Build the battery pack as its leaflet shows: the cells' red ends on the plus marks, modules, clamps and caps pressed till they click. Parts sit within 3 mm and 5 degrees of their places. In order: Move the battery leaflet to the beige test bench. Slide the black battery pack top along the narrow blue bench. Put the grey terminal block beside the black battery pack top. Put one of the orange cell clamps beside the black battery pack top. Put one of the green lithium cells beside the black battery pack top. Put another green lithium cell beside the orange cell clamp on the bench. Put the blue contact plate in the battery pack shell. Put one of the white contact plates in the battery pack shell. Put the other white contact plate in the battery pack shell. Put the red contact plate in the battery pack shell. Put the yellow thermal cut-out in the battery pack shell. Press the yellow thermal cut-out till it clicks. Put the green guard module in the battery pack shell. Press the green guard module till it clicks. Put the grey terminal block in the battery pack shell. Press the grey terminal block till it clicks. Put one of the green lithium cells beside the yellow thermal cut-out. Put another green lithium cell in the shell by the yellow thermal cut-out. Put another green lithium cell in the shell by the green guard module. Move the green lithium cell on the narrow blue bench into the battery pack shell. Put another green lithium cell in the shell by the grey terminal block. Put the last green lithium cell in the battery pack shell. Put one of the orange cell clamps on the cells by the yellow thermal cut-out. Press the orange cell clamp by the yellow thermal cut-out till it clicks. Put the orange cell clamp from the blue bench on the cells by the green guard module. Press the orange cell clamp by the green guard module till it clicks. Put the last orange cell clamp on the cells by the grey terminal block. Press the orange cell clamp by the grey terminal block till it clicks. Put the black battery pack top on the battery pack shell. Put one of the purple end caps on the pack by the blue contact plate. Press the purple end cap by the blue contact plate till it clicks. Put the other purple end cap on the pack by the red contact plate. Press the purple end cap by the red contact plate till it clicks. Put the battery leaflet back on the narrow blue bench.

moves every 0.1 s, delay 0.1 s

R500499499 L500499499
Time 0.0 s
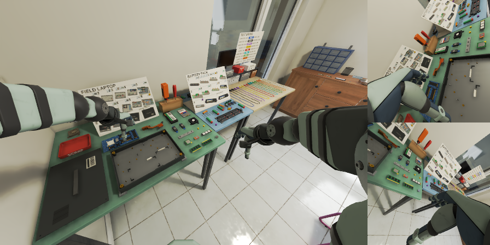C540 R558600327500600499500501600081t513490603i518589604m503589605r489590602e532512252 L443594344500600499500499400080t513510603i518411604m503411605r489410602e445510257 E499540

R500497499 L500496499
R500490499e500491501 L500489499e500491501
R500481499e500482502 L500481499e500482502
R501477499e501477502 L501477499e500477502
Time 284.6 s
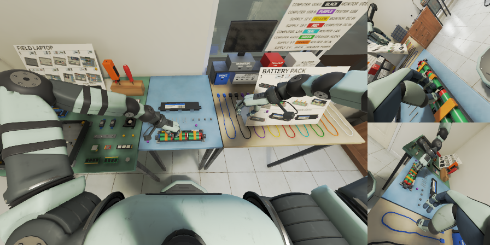C558 R568614329499600499407499536024t513521604i520557605m505557605r492534556e607531263 L488646319500600500400500497007t513470605i520451605m506451605r492466556e415551299 E500558

Lt500497499i500501500m500501500r500500498
hold
Lr500500498
hold
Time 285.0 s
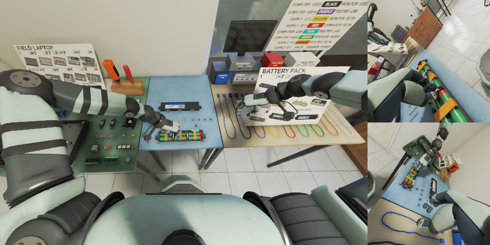C558 R568614329499600499407499536024t513521604i520557605m505557605r492534556e607531263 L488646319500600500400500497003t513468604i520452605m506452605r492466554e415551299 E500558

Li500501500
hold
Lt500499500m500501500
hold
hold
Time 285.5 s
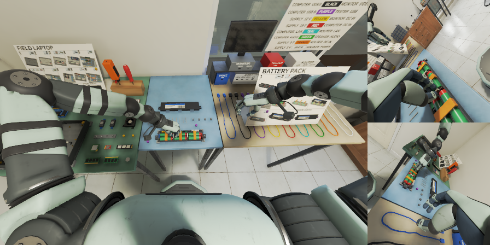C558 R568614329499600499407499536024t513521604i520557605m505557605r492534556e607531263 L488646319500600500400500497002t513467604i520453605m506452605r492466553e415551299 E500558

Lt500502501r500501503
hold
Lr500500502
hold
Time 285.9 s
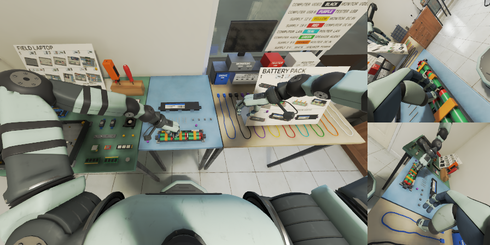C558 R568614329499600499407499536024t513521604i520557605m505557605r492534556e607531263 L488647319500600500400500497002t513468604i520453605m506453605r492467555e415551299 E500558

hold
L500501500
hold
hold
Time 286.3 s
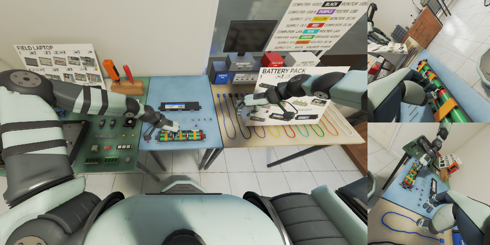C558 R568614329499600499407499536024t513521604i520557605m505557605r492534556e607531263 L488647319500600500400500497003t513469605i520453605m505454605r492466555e415551299 E500558

Li500499501m500498501
Lt500504500i500495501m500494501
Li500493501m500493501
Li500492501m500493501
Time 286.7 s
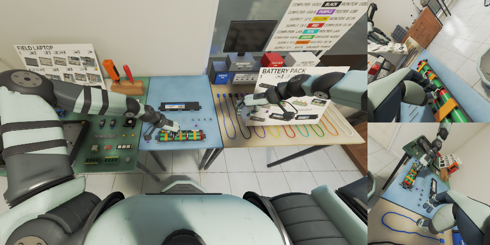C558 R568614329499600499407499536024t513521604i520557605m505557605r492534556e607531263 L488647319500600500400500497004t513470605i520453605m505452605r492466555e415551299 E500558

Li500493501m499494501
Li500494501
hold
L499501499m500498500
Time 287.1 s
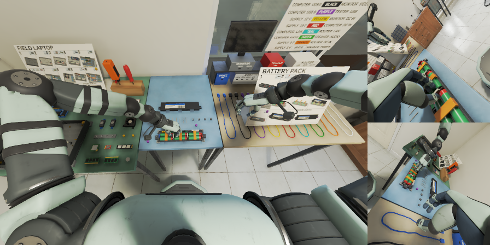C558 R568614330499600499407499536024t513521604i520557605m505557605r492534556e607531263 L488646319500600500400500497012t513473605i519448605m505447605r492466555e415551299 E500558

Li501497500m500499500
Lm501500500
Lm501502500
Li501499501
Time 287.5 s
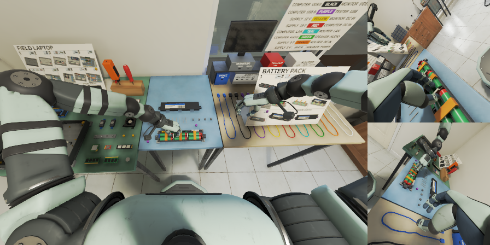C558 R568614329499600499407499536024t513521604i520557605m505557605r492534556e607531263 L488646319500600500400500497014t513473605i520446605m505446605r492466555e415551299 E500558

Lm500503500
Li500500501
hold
Rt500499500i500501500m500501500 L499501499i500501500
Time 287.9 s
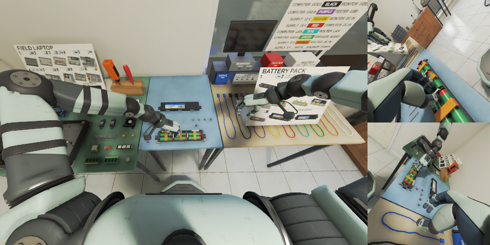C558 R568614329499600499407499536024t513521604i520557605m505557605r492534556e607531263 L488646319500600500400500497012t513473605i520447606m505449605r492466555e415551299 E500558

R492502504500504500500t500496500i500505500m500505500 L499494499
R481506510500509500500t500492500i500508500m500508500 L499483499
R467511518500515500500t500490500i499510500m500510500 L495471500
R455515525500521500500t500489500i499511500m500511500 L489465501500498500500i500501500
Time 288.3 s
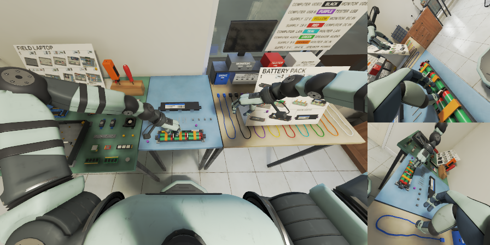C558 R563616333499600499410499544035t512516604i520563605m506563605r492534556e606531265 L487642319500600500400500497012t513473605i520447606m505449605r492466555e414549298 E500558

R448518529500525500500t500488500i500511500m500511500 L473467504500496500500
R445518531501527500500t500489500i500511500m500511500 L456473508500493500500e465490469
R444519531501528500500 L445477510500491499500
R445519531501527500500 L441478510500491500500
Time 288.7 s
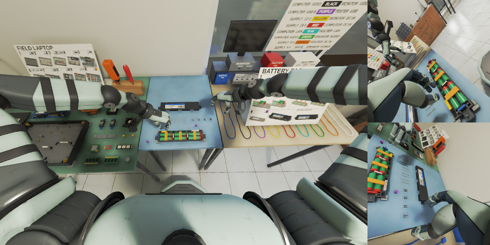C558 R542624345498600499431500573062t512502604i520577605m506577605r492534556e595532280 L474629322500600500401500490011t513473605i520448606m505449605r492466555e404542288 E500558

R446519532501527500500 L442479511500491500500
R446519532501527500500 L443479511500491500500
R446519532501527500500 L443479511500491501500
R446519532501527500500 L445479510500491501500
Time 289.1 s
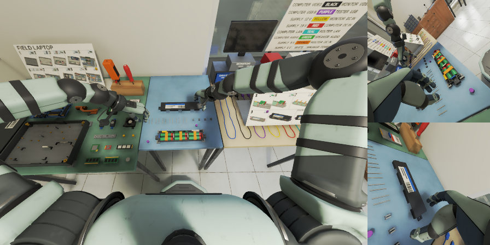C558 R520632359498600499464500593067t512500604i520579605m506579605r492534556e571536297 L450621327501600500403501477011t513473605i520448606m505449605r492466555e391541272 E500558

R451518529501524500500 L454483508499492501500
R459516523501521500500 L466487506499494500500e493503489
R474515515501514500500 L482491503
R489515506 L494496500500499501500
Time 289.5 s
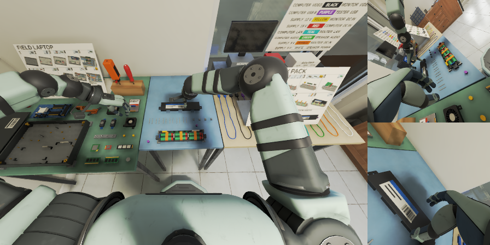C558 R501640370498600500496500600067t512500604i520579605m506579605r492534556e545548304 L433614331501600500406501467011t513473605i520448606m505449605r492466555e387542263 E500558

R500511501 L501498499
hold
hold
L500500499
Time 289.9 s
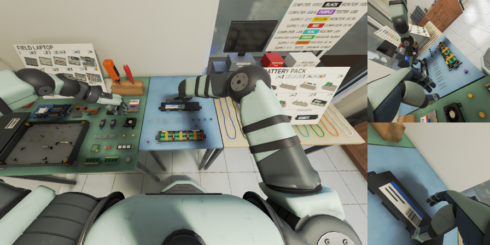C558 R499644371498600500498500600067t512500604i520579605m506579605r492534556e539553305 L432614331500600500406500467011t513473605i520448606m505449605r492466555e386542262 E500558

hold
hold
R502499499 L502499499
R504499499 L503499499
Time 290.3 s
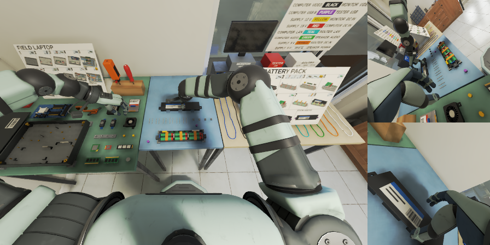C558 R499644371498600501498499600067t512500604i520579605m506579605r492534556e539553305 L432614331500600500406500467011t513473605i520448606m505449605r492466555e386542262 E500558

hold
hold
hold
R501506499500501500500
R501512499500501499500
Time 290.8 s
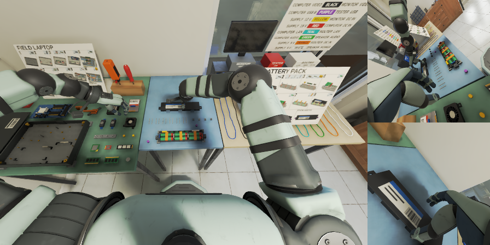C558 R500644371498600501498499600067t512500604i520579605m506579605r492534556e540553305 L432614331500600500406500467011t513473605i520448606m505449605r492466555e386542262 E500558

R501514499
R501512500
R501512499
R501511499
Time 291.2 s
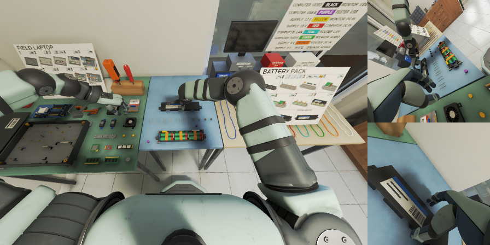C558 R500649371499600500499500600067t512500604i520579605m506579605r492534556e538557306 L432614331500600500406500467011t513473605i520448606m505449605r492466555e386542262 E500558

R501506499
R501501499500500500500
hold
hold
Rt500503500i500498500m500498500
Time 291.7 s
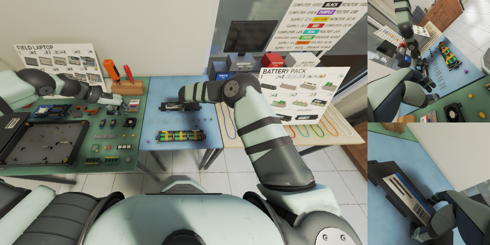C558 R500652371500600500499500600067t512500604i520579605m506579605r492534556e538559307 L432614331500600500406500467011t513473605i520448606m505449605r492466555e386542262 E500558

Rt500506500i500495500m500495500
Rt500506500i500495500m500495500
Rt500506500i500495500m500495500
Rt500506500i500495500m500495500
Rt500502500i500499500m500499500
Rt501509500i500496500m500497500r500500499
Rt501518499i500493500m500493499r500500497
Rt501522498i499490500m500490499
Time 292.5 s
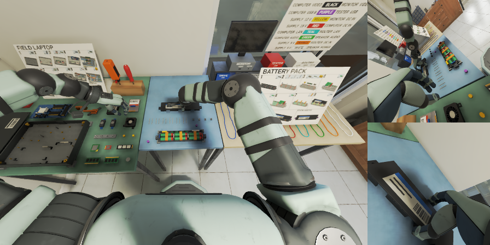C558 R500652371500600500499500600056t513505604i520574605m506574605r492534555e538559306 L432614331500600500406500467011t513473605i520448606m505449605r492466555e386542262 E500558

hold
Rt501521497i499488499m499489498r500500498
Rr500500498
Rr500500498
hold
R501497499r500500498
R501488498e504496500
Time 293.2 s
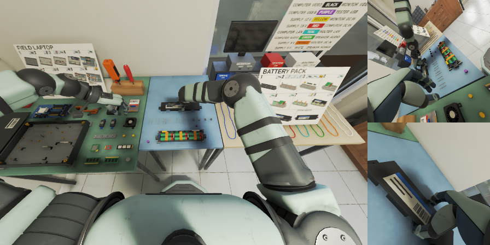C558 R500652371500600500499500600054t512507604i520573605m505573605r492534551e538559306 L432614331500600500406500467011t513473605i520448606m505449605r492466555e386542262 E500558

R501478494
R502473479m500490499r500501498
R503476461
R503484445 L501498498
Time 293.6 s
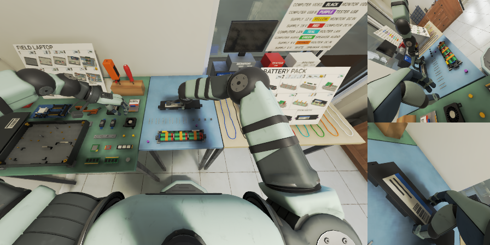C558 R500645368499600500499500600054t512507604i520573605m505573605r492534549e541553305 L432614331500600500406500467011t513473605i520448606m505449605r492466555e386542262 E500558

R503493436499500500500
R503497432r500501499
R503498433
R503499438
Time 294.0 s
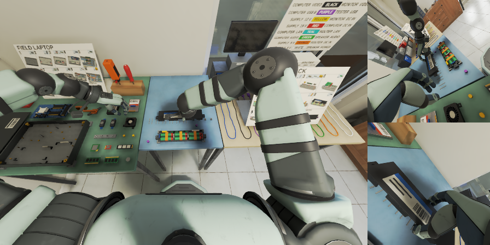C558 R501640343499600500498500600054t512507604i520573605m505573605r492535547e543541301 L432614331500600500406500467011t513473605i520448606m505449605r492466555e386542262 E500558

R502500446500499500500
R502505466
R501510484
R501509495
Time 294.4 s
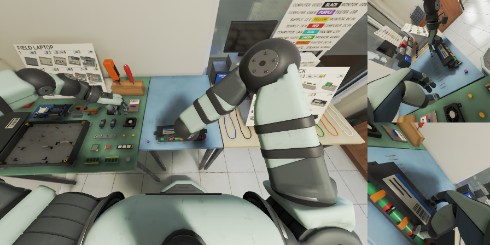C558 R501641322499600501497499600054t512507604i520573605m505573605r492536547e538537298 L432614331500600500406500467011t513473605i520448606m505449605r492466555e387542263 E500558

R501504499499500500500
hold
hold
R502502498501501501500
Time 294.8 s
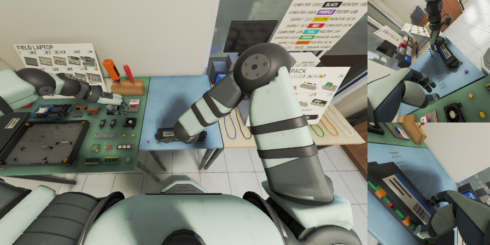C558 R501643321499600500497500600054t512507604i520573605m505573605r492536547e536539298 L432614331500600500406500467011t513473605i520448606m505449605r492466555e386542262 E500558

R502504498501501503500
R502504499
hold
hold
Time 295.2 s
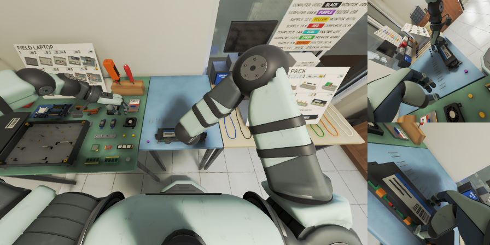C558 R501645321497600501498499600054t512507604i520573605m505573605r492536547e537540299 L432614331500600500406500467011t513473605i520448606m505449605r492466555e387542263 E500558

hold
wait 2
R500499499
R500499499499500500500
hold
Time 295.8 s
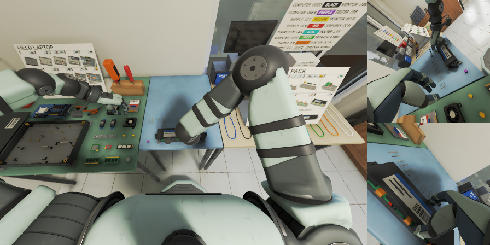C558 R501645321497600501498499600054t512507604i520573605m505573605r492536547e536540299 L432614331500600500406500467011t513473605i520448606m505449605r492466555e386542263 E500558

hold
hold
R501502499501500501500
R501504499
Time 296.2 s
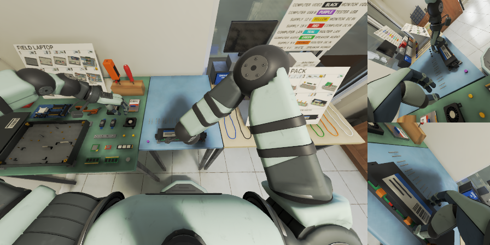C558 R501645321497600500498500600054t512507604i520573605m505573605r492536547e537540299 L432614331500600500406500467011t513473605i520448606m505449605r492466555e386542263 E500558

R501505498e500508504
R501505498
R501505499
R501505499
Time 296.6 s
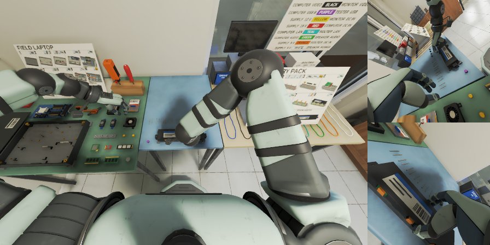C558 R501647321496600500498500600054t512507604i520573605m505573605r492536547e537542300 L432614331500600500406500467011t513473605i520448606m505449605r492466555e386542263 E500558

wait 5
Rt500511499i500494500m500495499
Rt500499500i500499500m500499500
Ri500501500m500501500
R501500499
Rt500501500i500501500m500501500
